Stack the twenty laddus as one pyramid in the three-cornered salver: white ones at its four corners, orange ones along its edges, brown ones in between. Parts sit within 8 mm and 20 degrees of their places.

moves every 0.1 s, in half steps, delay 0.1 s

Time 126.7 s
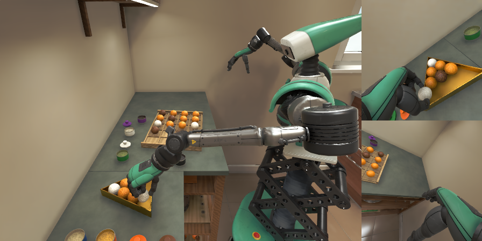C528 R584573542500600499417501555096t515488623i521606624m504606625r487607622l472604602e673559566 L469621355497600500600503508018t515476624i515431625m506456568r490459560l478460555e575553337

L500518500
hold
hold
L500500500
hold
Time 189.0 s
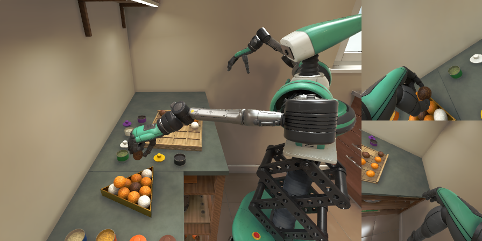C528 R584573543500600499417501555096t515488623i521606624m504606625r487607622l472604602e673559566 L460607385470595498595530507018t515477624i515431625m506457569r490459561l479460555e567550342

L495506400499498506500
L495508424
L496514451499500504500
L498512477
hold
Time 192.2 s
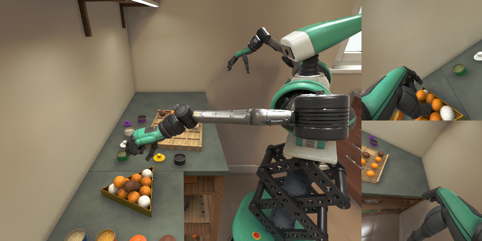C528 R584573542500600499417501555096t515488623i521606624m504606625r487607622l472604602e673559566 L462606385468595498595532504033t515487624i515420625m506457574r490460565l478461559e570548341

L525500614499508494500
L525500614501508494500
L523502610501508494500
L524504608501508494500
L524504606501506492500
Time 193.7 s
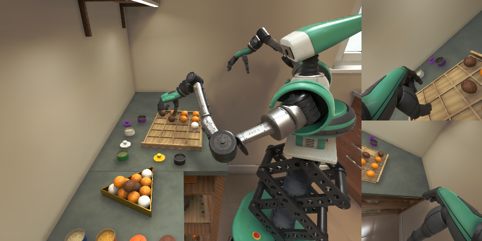C528 R584573542500600499417501555096t515488623i521606624m504606625r487607622l472604602e673559566 L481606470483599502597517484034t515487624i515420625m506457574r490460566l479461559e534601391

L521534599501506496500
L518548584501506496500
L511550553
L506544525
L503526505
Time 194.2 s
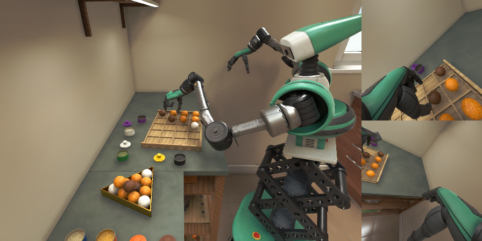C528 R584573543500600499417501555096t515488623i521606624m504606625r487607622l472604602e673559566 L486614493486599502597514479034t515487624i515420625m506457574r490460566l479461559e534603409

hold
L500500498
hold
hold
L500498500
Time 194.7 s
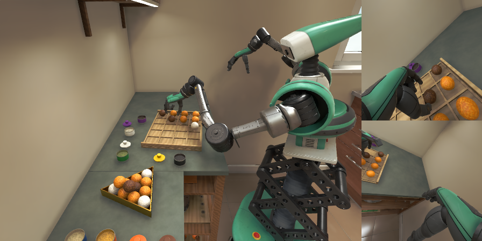C528 R584573542500600499417501555096t515488623i521606624m504606625r487607622l472604602e673559566 L486618494486599503597514480034t515487624i515420625m506457574r490460566l479461559e535605409

hold
Le488476488
L500498500e479454478
L500496500e476440473
Le478440478
Le481442480
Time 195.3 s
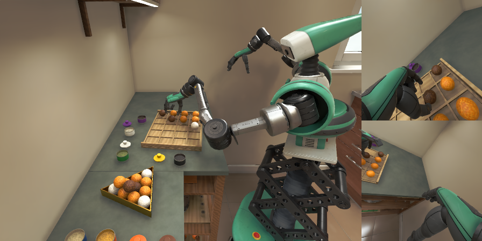C528 R584573542500600499417501555096t515488623i521606624m504606625r487607622l472604602e673559566 L486618494486599503597514480034t515487624i515420625m506457574r490460566l479461559e532598406

L500498502e485442483
L500496502502502500500e488442486
Le492454488
hold
hold
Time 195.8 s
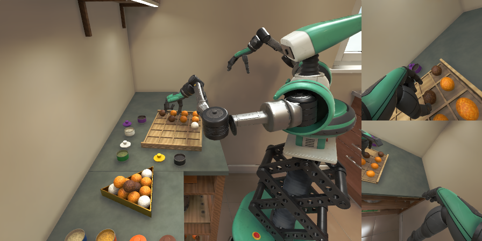C528 R584573542500600499417501555096t515488623i521606624m504606625r487607622l472604602e673559566 L486618494486599503597514479034t515487624i515420625m506457574r490460566l479461559e528584402

hold
L500524498t500496500i500504500
L499546496t500495500i500505500
L499546496i500505500
L498524498t500496500i500505500
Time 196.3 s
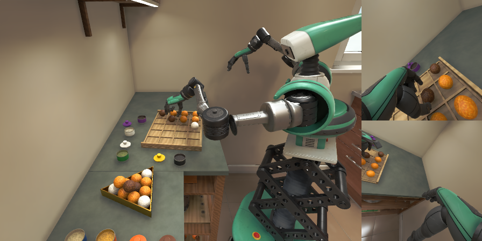C528 R584573542500600499417501555096t515488623i521606624m504606625r487607622l472604602e673559566 L486622494486599503597514479029t515484624i515423625m506457574r490460566l479461559e528585401

L502508500t500497500i500505500
Lt500497500i500505500
Lt500497500i500505500
L500500498t500500501i499500500
Lt500497500i500504499r500500499
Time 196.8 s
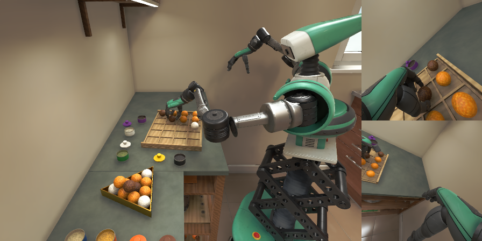C528 R584573542500600499417501555096t515488623i521606624m504606625r487607622l472604602e673559566 L486625493486599503597514479022t515480624i515429626m506457574r490460566l479461559e529587401

L500498500t500496499m500500498r500500497l500500498
L500486500t500494499i501506499m500500497
L500468498t500495499m500500497r500500497l501500497
L498442489500498500500m500500497r500499498l501499498e495472493
L494424475r500499498
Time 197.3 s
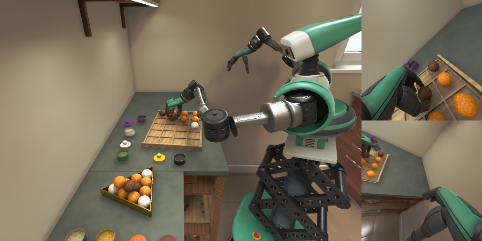C528 R584573543500600499417501555096t515488623i521606624m504606625r487607622l472604602e673559566 L486623493486599503597514479021t515479624i515430625m507457571r490460563l479461557e528586401

L487422445500496502500m500499498l500499499
L482436418499494504500
L478458397501492506500
L475476388501492506500
L473490386499492506500e528488399
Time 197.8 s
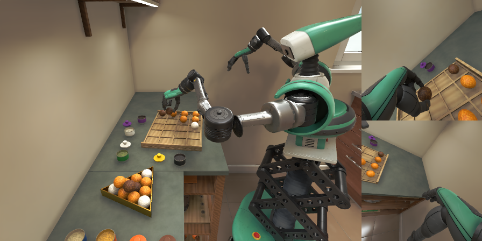C528 R584573543500600499417501555096t515488623i521606624m504606625r487607622l472604602e673559566 L483607478483599503597517483021t515479624i515431625m507456568r490459561l479459555e529580389

L473496386499492506500
L473498386499492506500
L476502384499492504500
L474498384499492506500
L473498386499492506500
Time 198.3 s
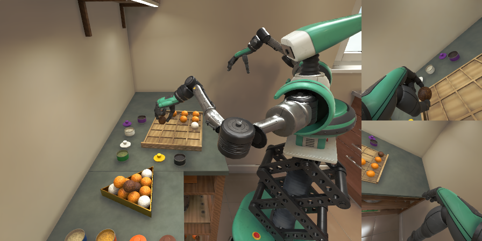C528 R584573542500600499417501555096t515488623i521606624m504606625r487607622l472604602e673559566 L476606450479598502597522490020t515479624i515431625m507456568r490459561l479459555e538577365

L473498386499490506500
L475500386501490506500
L475498386501490506500
L475500386499492506500
L473498386499492506500
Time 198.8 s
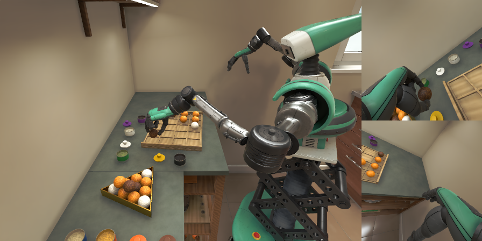C528 R584573542500600499417501555096t515488623i521606624m504606625r487607622l472604602e673559566 L469606421473596500596526497020t515479624i515431625m507456568r490459561l479459555e552573348

L474500384501492506500e558482459
L474498384501492506500e555488465
L473498386501492506500
L475500390499492506500
L478506397499494506500
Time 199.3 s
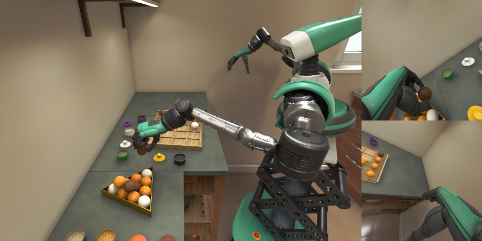C528 R584573542500600499417501555096t515488623i521606624m504606625r487607622l472604602e673559566 L462606392469595499595531504020t515479624i515431625m507456568r490459561l479459555e566569338

L483510422499496504500
L489512449500496502500
L496510479
hold
L500500500
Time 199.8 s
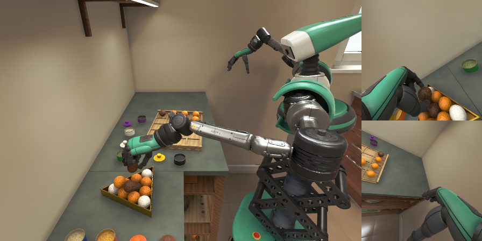C528 R584573542500600499417501555096t515488623i521606624m504606625r487607622l472604602e673559566 L458609375466594497594534508020t515479624i515431625m507456568r490459561l479459555e572567335

hold
hold
L498514502
L494530501
L492542501
L492542501t501496500
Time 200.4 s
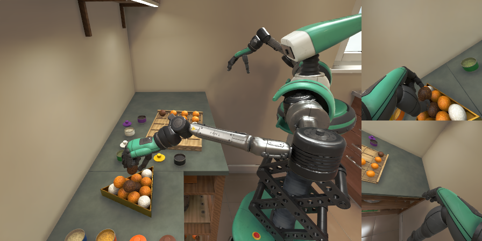C528 R584573542500600499417501555096t515488623i521606624m504606625r487607622l472604602e673559566 L457612375466594497594534508020t515479624i515431625m507456568r490459561l479459555e571567336

L494534501
L496522501
hold
L500502500
hold
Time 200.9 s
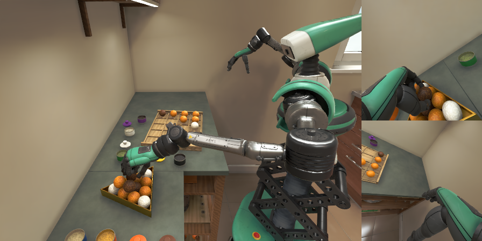C528 R584573542500600499417501555096t515488623i521606624m504606625r487607622l472604602e673559566 L456619375466594497594534508020t516478624i515431625m507456568r490459561l479459555e569568337

hold
Lt500498500i500502500
L500496500t500501500i500500501
L500494500i500499500
L500490500t500502500i500498500
L502480500t500504500i500495500m500500501r500500501l500500501
L504466503t500504500i500494500
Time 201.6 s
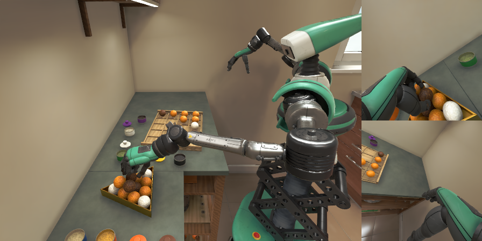C528 R584573542500600499417501555096t515488623i521606624m504606625r487607622l472604602e673559566 L456618375466594497594534508021t515479625i515430626m507456568r490459561l479459555e569568337

L510450522500502500500t500507500i500492500m500500503r500500502l500500502
L518442546t500505500i500494500m500501504r500500502
L530450574500504498500i500496500r500500502
L536470594501506496500m500500503r500500502l500500501
L539488602501508494500
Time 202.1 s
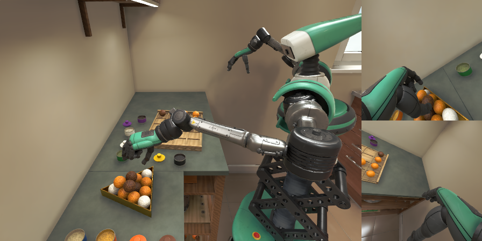C528 R584573542500600499417501555096t515488623i521606624m504606625r487607622l472604602e673559566 L459607383467594497594534506033t515487625i515421626m507457572r490459564l478459557e569567337

L539496602499510494500l500501501
L541500603499510494500r500501501
L541500605499510494500
L541500605501508494500l501500501
L541500605501510494500
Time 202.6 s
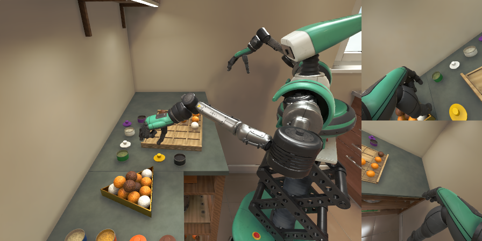C528 R584573542500600499417501555096t515488623i521606624m504606625r487607622l472604602e673559566 L469605409471596499596529499034t515487625i515420626m507456574r490460566l478460559e561570341

L541500603499510494500l501501501
L541500603499510494500
L541500605499510494500
L541500605499510494500e445514557
L539498604501510494500
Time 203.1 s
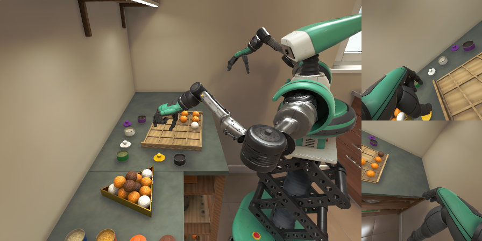C528 R584573542500600499417501555096t515488623i521606624m504606625r487607622l472604602e673559566 L480605435476597501597524491034t515487625i515420626m507456574r490460566l479461560e547575352

L539498602501510494500
L541500603499510494500
L541500603499510494500
L541500605499510494500e460506586
L541504603501510494500
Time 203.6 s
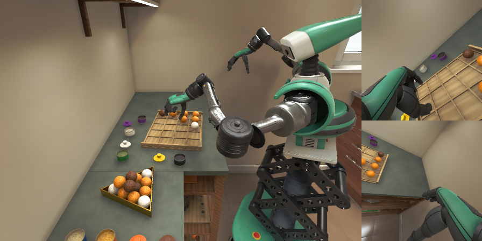C528 R584573542500600499417501555096t515488623i521606624m504606625r487607622l472604602e673559566 L490605461481598502596520483034t515487625i515420626m507456574r490460566l479461560e535578371

L541510603501510494500
L540522598501508494500
L535538587501508496500
L528552570501506496500e494518560
L517554544500504498500
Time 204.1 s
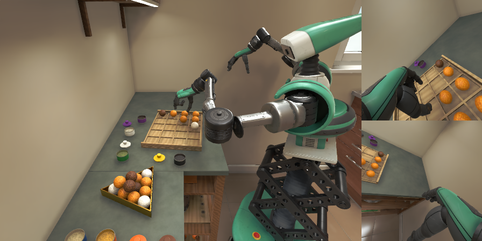C528 R584573543500600499417501555096t515488623i521606624m504606625r487607622l472604602e673559566 L500609485485599504596515475034t515487625i515420626m507456574r490460566l479461560e528581392

L507542519
L503524505500502500500
hold
hold
hold
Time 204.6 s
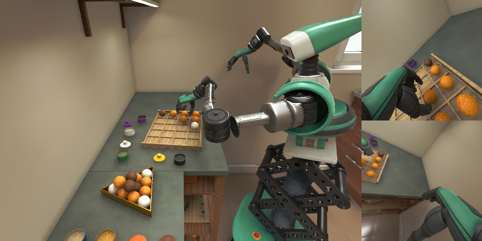C528 R584573542500600499417501555096t515488623i521606624m504606625r487607622l472604602e673559566 L503618491486599504595514473034t515487625i515420626m507456574r490460566l479461560e528584397

L500524498t500497500i500503500
L500544498t500495500i500505500
L500544498t500495500i500505500
L498522500t500496500i500506500
L500508500t500496500i500506500
Lt500496500i500506500
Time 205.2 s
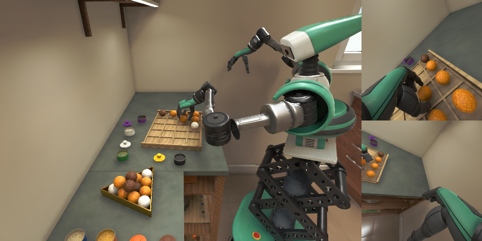C528 R583573542500600499417501555096t515488623i521606624m504606625r487607622l472604602e673559566 L503625491487599504595514473026t515482625i515426626m507456574r490460566l479461560e529587396

Lt500496500i500503500
Lt500497499i500504499
Lt500496499i500505499m500500497r500499498l500500498
L500496500t500495499i500507499r500500497
L500484500m500500497l500500497
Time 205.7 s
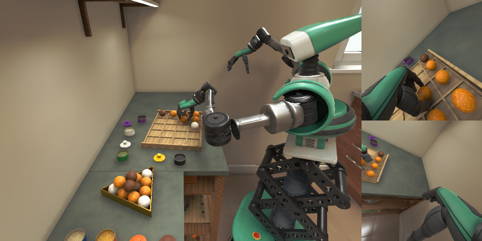C528 R584573542500600499417501555096t515488623i521606624m504606625r487607622l472604602e673559566 L503626491487599504595514473022t515480624i515430626m507456573r490460565l479461559e529587396

L500468498m500500497r500500497
L498442487500498500500l500499498e495474493
L495426473e496464479
L485422445502496502500
L478434417501494504500
